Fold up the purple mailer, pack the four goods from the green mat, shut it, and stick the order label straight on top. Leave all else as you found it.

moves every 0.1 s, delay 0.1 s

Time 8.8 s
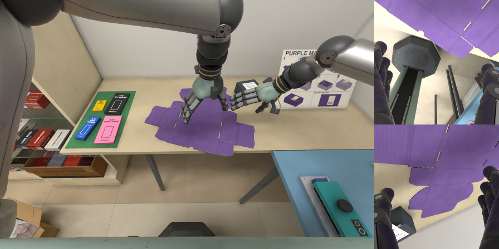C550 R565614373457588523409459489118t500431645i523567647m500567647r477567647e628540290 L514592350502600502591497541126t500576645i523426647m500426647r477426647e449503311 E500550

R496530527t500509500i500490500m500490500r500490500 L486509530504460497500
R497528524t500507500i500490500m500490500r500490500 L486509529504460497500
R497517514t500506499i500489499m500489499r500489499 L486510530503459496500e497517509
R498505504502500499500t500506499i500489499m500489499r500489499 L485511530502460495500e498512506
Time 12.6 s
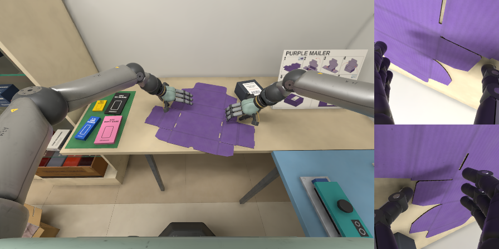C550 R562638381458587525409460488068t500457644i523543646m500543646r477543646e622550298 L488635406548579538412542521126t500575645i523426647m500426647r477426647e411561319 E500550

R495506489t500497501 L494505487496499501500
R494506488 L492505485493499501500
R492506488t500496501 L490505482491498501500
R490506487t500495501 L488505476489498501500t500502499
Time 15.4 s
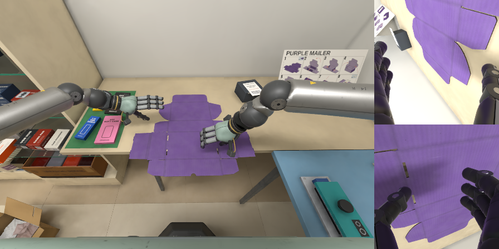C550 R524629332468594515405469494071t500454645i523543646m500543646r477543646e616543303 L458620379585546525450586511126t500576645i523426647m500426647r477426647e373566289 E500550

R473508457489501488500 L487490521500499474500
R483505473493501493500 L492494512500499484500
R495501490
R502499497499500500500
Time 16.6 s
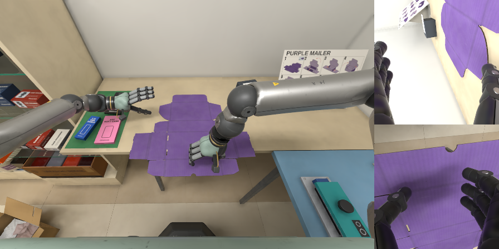C550 R517632320479598505402479498071t500454645i523543646m500543646r477543646e603541313 L455617385594524526473596511126t500576645i523426647m500426647r477426647e376573290 E500550

hold
R504513509 L509514498501501490500
R507526517500499500500 L516526496501502482500
R506526514 L512523496500502486500
R503516506 L504506499
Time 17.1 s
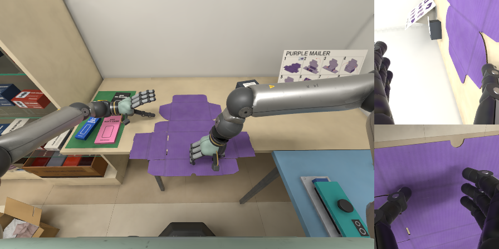C550 R519639325479598504402480497071t500454645i523543646m500543646r477543646e603546313 L459624384597509524488599512126t500576645i523426647m500426647r477426647e382584291 E500550

R501511501t500501500
R501510499
R501507499
L503499499
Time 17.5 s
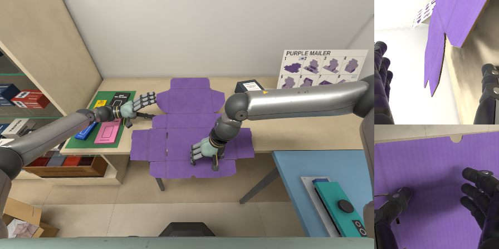C550 R519644326480598504402480497070t500455645i523543646m500543646r477543646e603549314 L459625384597507524490599512126t500576645i523426647m500426647r477426647e382584291 E500550

L513500499500502499500
L524501499501503497500
L530501500501503497500
R500498500502500500500 L531500501500503499500
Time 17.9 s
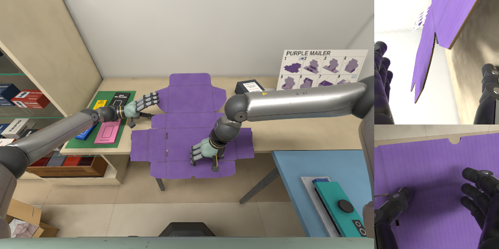C550 R519644326480598505402480497070t500456645i523543646m500543646r477543646e603549313 L466625384598504521493599513126t500576645i523426647m500426647r477426647e386587294 E500550

R496487502512500501500t500500499 L533498501500503500500
R491477506522499502500 L531498500500503500500
R488481511527499502500e491492505 L518499499
R487491516529499503500 L506498499
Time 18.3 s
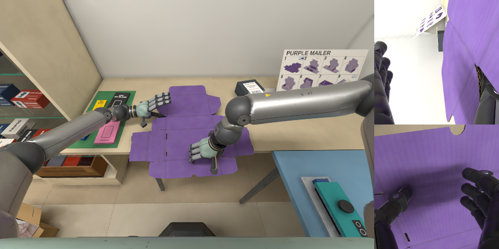C550 R516638330478593531403480490069t500456644i523543646m500543646r477543646e601546314 L480626384599503516495599513126t500576645i523426647m500426647r477426647e392588298 E500550

R486498518529499503500t500500501
R486502517527499503500
R489505513521498503500e499522500
R496509507513499502500 Lt500499500
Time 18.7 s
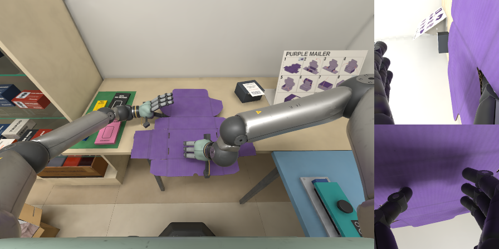C550 R510638338473574562404481481070t500456645i523543646m500543646r477543646e598554316 L480626384599503516495599513126t500576645i523426647m500426647r477426647e392588298 E500550

R500512502508500501500
R500514500505500500500t500499500 L500495498499500499500
R500513501 L496483498495502496500
L492469496491504492500
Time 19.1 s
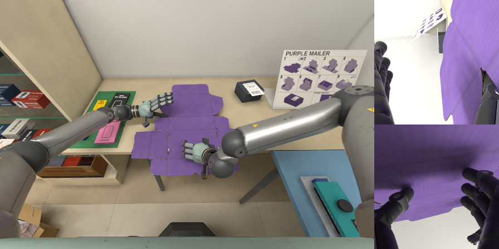C550 R510640340474567569404484479066t500459644i523543646m500543646r477543646e599559316 L479624385599502516496599512126t500577644i523426647m500426647r477426647e392588299 E500550

Rt500494501 L491464488492507491500
Rt500492502 L492466478494509491500t500496502
Rt500491502 L494474470497510493500
L496482464499509495500
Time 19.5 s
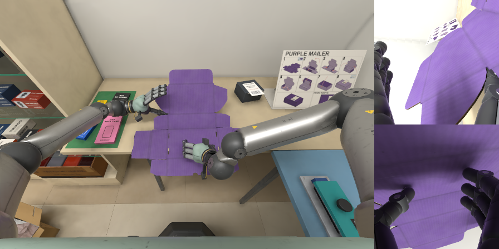C550 R510640340474566570403482481067t500458643i523543646m500543646r477543646e599560316 L476609378599490506510600501126t500578643i523426647m500426647r477426647e386587295 E500550

Rt500492502 L500493461499507498500t500495503
Rt500493502 L504503461499504502500t500494503e480495480
Rt500492502i500498501 L509512467499500510500e480489484
Rt500492502 L514516475499498516500e484486488
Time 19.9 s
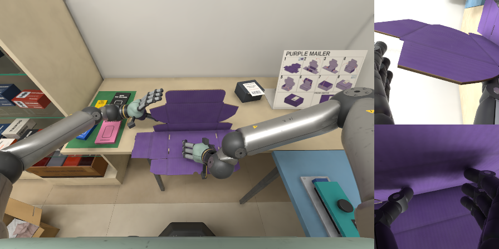C550 R510640340474567569404483480068t500457645i523544646m500543646r477543646e600559316 L477609360600494499506600501126t500573646i523426647m500426647r477426647e378584287 E500550

Ri500498501 L516515483499497518500e489484496
Rt500491501i500498501 L515513489499497519500t500501499
Rt500491501 L513510492499499517500t500503498
Ri500497501 L511508494500500515500t500506497
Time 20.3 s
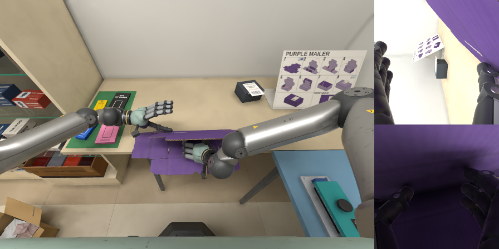C550 R510640341474567569404483480068t500457645i523544646m500543646r477543646e600559316 L482614355598517502483598500124t500568648i523426647m500426647r477426647e374578286 E500550

Rt500491501 L510508494500500514500t500509497
L509510494499500512500t500512496
Rt500490500 L507513496498500508500t500514495
Rt500497500m500498500r500498500 L505515499t500517493
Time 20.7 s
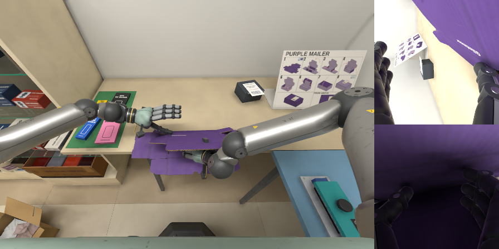C550 R510640341473567569404483480069t500456646i523543647m500543646r477543646e600559316 L485617353593536503464593501120t500564649i523426647m500426647r477426647e375574289 E500550

Rt500504500i500495500m500495500r500495500 L504514499497500501500t500521492
Rt500511499i500493500m500493500r500493500 Lt500525490
Ri500494500m500495500r500495500 Lt500528488
Rt500508499i500495500m500499500r500499500 L504512499t500531486
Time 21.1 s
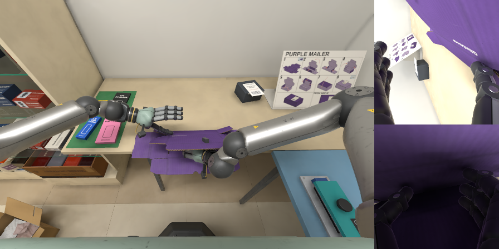C549 R510640341473567569404482480063t500457645i523544647m500538646r477538646e600558316 L485618353592538503462592500118t500562650i523426647m500426647r477426647e375573290 E500550

Rt500504500i500495500m500502500r500502500 Lt500532484
Rt500501500i500496500m500503500r500503500 Lt500533483
Rt500499500i500497500m500503500r500503500 Lt500534481
Rt500498500m500503500r500503500 Lt500535481
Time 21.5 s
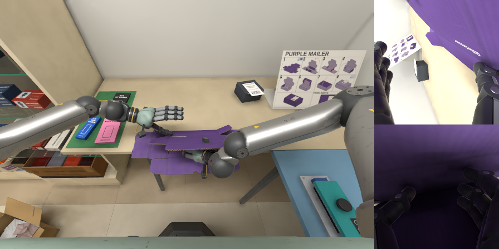C549 R510640341473567569404482480061t500460644i523544646m500539646r477539646e600558316 L486617353592538502462592500121t500565648i523426647m500426647r477426647e375574290 E500550

L501512501t500536480
Rt500497500i500498500m500502500r500502500 Lt500536480
Rt500497501
hold
Rm500501500r500501500
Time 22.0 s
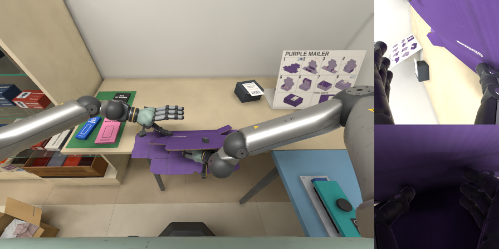C549 R510640341473567569404482480065t500459644i523544646m500542646r477542646e600558316 L486617353593538502462593500124t500568646i523426647m500426647r477426647e375574291 E500550

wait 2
Lt500534481
hold
Lt500533481
Lt500533481
hold
Lt500532482
hold
Lt500532483
Rt500496501
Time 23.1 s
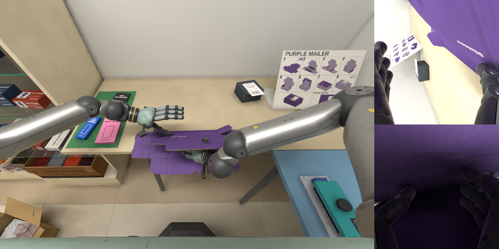C549 R510640341473567569404482480065t500460644i523544646m500542646r477542646e600558316 L486617353593538502462593500124t500568646i523426647m500426647r477426647e375574291 E500550

Lt500531483
Lt500531483
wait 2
L498512503499500499500t500517493i500502500m500502500r500502500
L492504513493500493500t500506497i500505500m500505500r500505500
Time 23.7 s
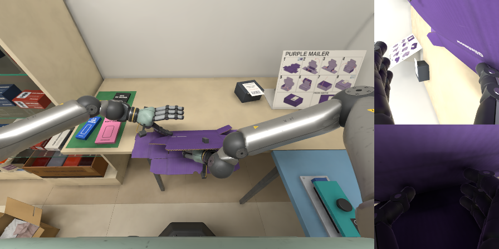C549 R510640341473567569404482480065t500460644i523544646m500542646r477542646e600558316 L486617353593538502462593499123t500567647i523426647m500426647r477426647e375574291 E500550

L484496526488499487500t500502497i500505500m500505500r500505500
L476493532490498485500i500504500m500504500r500504500
L471492529494498486500t500497499i500505500m500505500r500505500
L465496523497499491500
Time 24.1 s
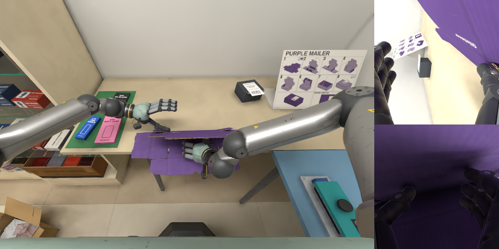C550 R510640340473567569404482480064t500460644i523545646m500542646r477542646e600558315 L478615363598522499478596485118t500568645i523432647m500432647r477432647e378577292 E500550

L462499518500500495500t500497500i500504500m500504500r500504500
L460500510502500500500t500498500i500504500m500504500r500504500
L459502501504500503500t500496500i500505500m500505500r500505500
L462503491507500505500t500493500i500508500m500508500r500508500
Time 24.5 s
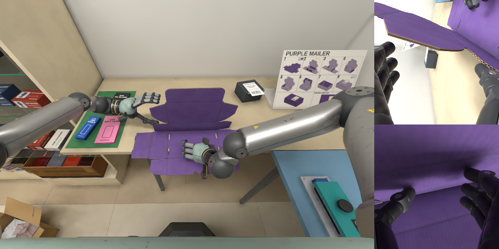C550 R510640340473567569404482480064t500460644i523545646m500542646r477542646e600558315 L461614369599517500483598486109t500565645i523438647m500438647r477438647e377573291 E500550

R499508498 L470505480508500506500t500491500i500504500m500504500r500504500
R500502499495499499500 L482506465510500507500t500498500i500504500m500504500r500504500e474486467
R501496501491500498500e495501501 L493508452512500508500t500498500i500505500m500505500r500505500
R505492505482502495500e491490505 L501508446513500508500t500496500i500508500m500508500r500508500
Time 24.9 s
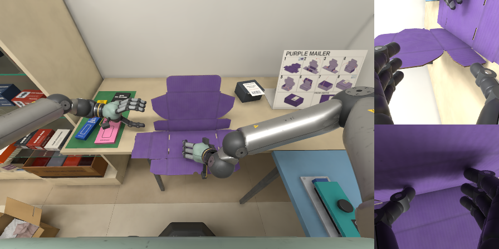C550 R510640340474572564403483481066t500458645i523543646m500542646r477542646e599558315 L450617354596527503473596501097t500559645i523444647m500444647r477444647e366567276 E500550

R511491510474505491500t500498500e486477508 L507508446511500507500t500492500i500510500m500510500r500510500
R514492513469506489500t500499499i500500501m500501500r500501500e484469509 L513510446509499508500t500490500i500504500m500504500r500504500
R512495515468506489500t500499499e478468509 L516512448507499508500t500491500i500504500m500504500r500504500
R508498520470504490500t500499500e471472510 L518513449505499507500t500499500i500500499m500500499r500500499
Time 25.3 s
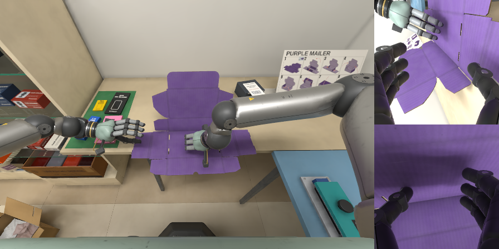C550 R515637344488593535401490492068t500456645i523543647m500542646r477542646e592546319 L453621334593537509462592514082t500552645i523452647m500452647r477452647e358560259 E500550

R504502523474502492500e462479511 L519512450505499507500t500498500i500505500m500505500r500505500
R502507519481502494500e465486509 L519513450506499508500t500503500i500501500m500501500r500501500
R501509514489501497500e471491506 L518511452506499507500t500498499i500503500m500503500r500503500
R501511507495500499500 L511507469503499504500t500495499
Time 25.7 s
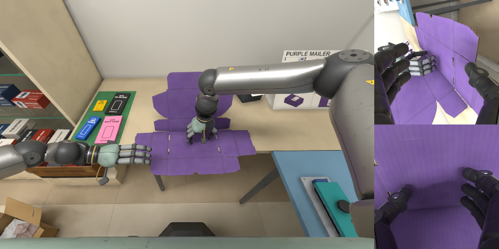C550 R517640352499600502400500498070t500455645i523543647m500543646r477543646e578539322 L461627312588546514452585520078t500551646i523455647m500455647r477455647e356556247 E500550

R501509503498500500500 L504501490t500489500i500505500m500505500r500505500
R502509501498500500500 Lt500499500i500501500m500501500r500501500
R502510501498500499500 Lt500499500i500501500m500501500r500501500
Li500499500m500499500r500499500
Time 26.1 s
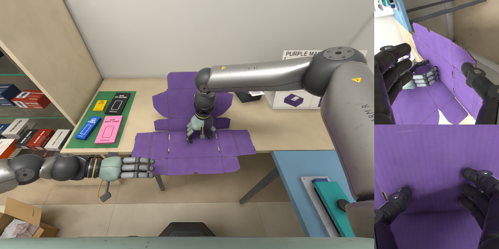C550 R516642354500600498400499497070t500455645i523543647m500543646r477543646e576541324 L463628308587548515450584521069t500545645i523457647m500457647r477457647e356556248 E500550

Ri500501500 Li500499500m500499500r500499500
Rr500501501
Rm500501501 L501500500
Rr500501502
Ri500502500
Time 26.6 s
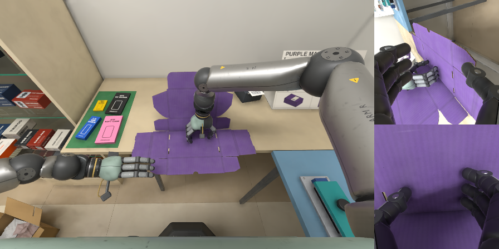C550 R516642354500600497400500497070t500455645i523542647m500542646r477542646e576541324 L463628308587548515450584521071t500545645i523457647m500457647r477457647e356556248 E500550

L501500501
Rt500501501i500501500
Rm500502501r500502502 L501500501
Ri500499500 L501500501500500501500
Rt500502500
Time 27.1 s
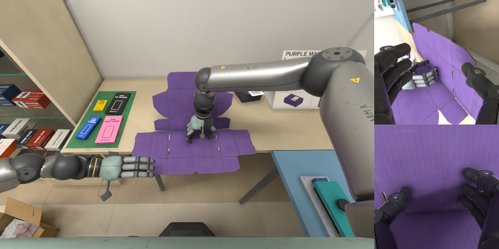C550 R516642355499600498400499497070t500455645i523544647m500542647r477542646e576540324 L463629308587548515450584521071t500545645i523457647m500457647r477457647e356556248 E500550

L501500500
R502511500 L510508497t500497500i500504500m500504500r500504500
Rm500502500 L525521492t500495500i500505500m500505500r500505500
Rr500503501 L534527490499498499500i500505500m500505500r500505500
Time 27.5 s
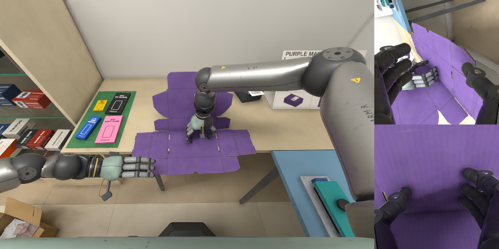C550 R516642355499600498400499497070t500455645i523543647m500542647r477542647e577541324 L466631308586548515449584522068t500544645i523458647m500458647r477458647e356560252 E500550

Rm500503500 L534525492497494499500t500495500i500505500m500505500r500505500
L530520496495490499500t500495500i500505500m500505500r500505500
L525513500492486498500t500495500
L521506505489482497500t500497500i500501500m500501500r500501500
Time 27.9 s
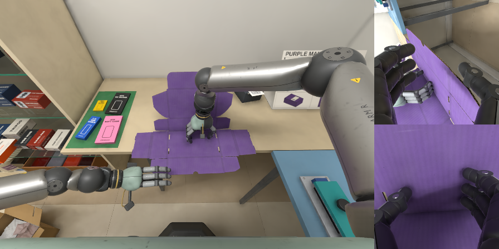C550 R516642354499600498400499497070t500455645i523543647m500543647r477543646e576541324 L480641305585548521449585511057t500539645i523464647m500464647r477464647e360571259 E500550

L519503507487480497500t500490498i500505499m500505499r500505499
L517502512488481497500t500499500i500501500m500501500r500501500
L515500520492486498500t500494499i500504500m500504500r500504500
Rm500503500 L511492522496492499500t500502501i500499501m500499501r500499501
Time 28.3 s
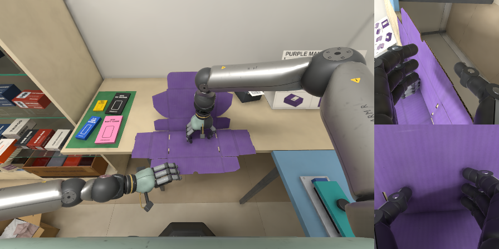C550 R516642355499600498400499497070t500455645i523543647m500543647r477543646e576541324 L487643309579549536454587482049t500534644i523467646m500467646r477467646e364579264 E500550

L505480517498497500500i500499500m500499500r500499500e502494512
L502472513e498486509
Rr500503501 L501468513t500501500
Rt500501501 L501468517
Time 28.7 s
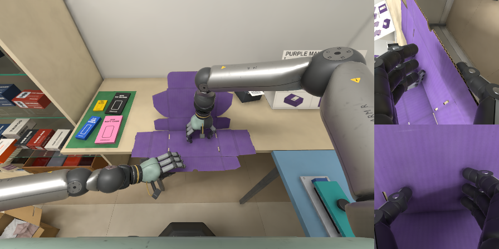C550 R516642355499600498400499498070t500456645i523543647m500543646r477543646e576541324 L489633317578550538455587478054t500538645i523466646m500466646r477466646e364576267 E500550

L500472524
Rm500502500 L500479529t500496499
L500486533t500494499
L500494532t500492499
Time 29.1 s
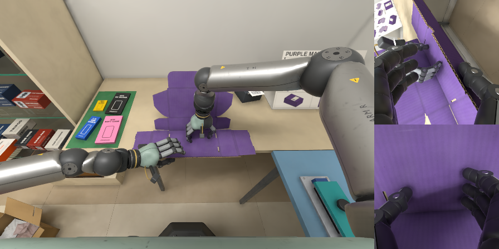C550 R516642355500600498400500499070t500456645i523543647m500544646r477543646e576541324 L489625327578550538455587477057t500541645i523466646m500466646r477466646e365572272 E500550

L500500531
Rm500501500 L500507526t500491499
L500511520
L500514511t500495500
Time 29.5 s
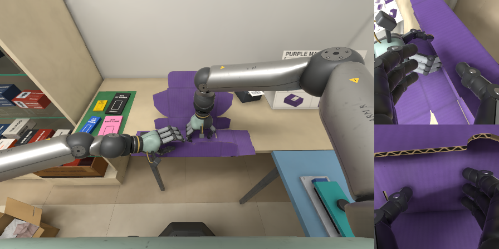C550 R516642355500600499400500499070t500456645i523543647m500544646r477543646e576541324 L488626338578550538455587477051t500534644i523466646m500466646r477466646e367574277 E500550

Rm500500501r500502502 L500517505
Rt500500501 L500514501t500500501e502504502
L501509501t500505502
Lt500510503
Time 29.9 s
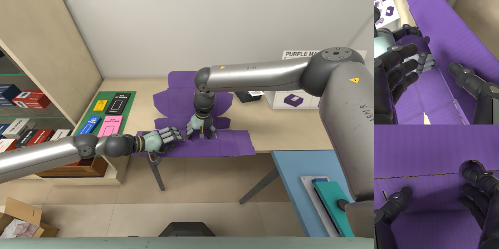C550 R516642355499600499400499499070t500456645i523543647m500544647r477543647e576540324 L488630339578550538455587478040t500524642i523466646m500466646r477466646e368575277 E500550

Lt500513503
Rt500499500m500500499r500503501 Lt500516504
Lt500518504
L501506501t500520503
